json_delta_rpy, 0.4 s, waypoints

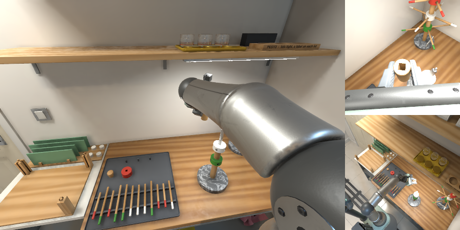R 535 -89 430, 58 -50 -65, -65 -76 0, 29. Base. Head -9 30. Camera 22 137 724, 85 -13 -51, -15 -99 0

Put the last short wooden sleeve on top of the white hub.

{"arm": {"position": {"x": -43.3, "y": -75.2, "z": -13.1}, "rotation": {"roll": -0.2, "pitch": -0.4, "yaw": 0.9}, "grip": 0.17}, "base": {"forward": 0.0, "left": -0.2, "turn_left": 0.0}}
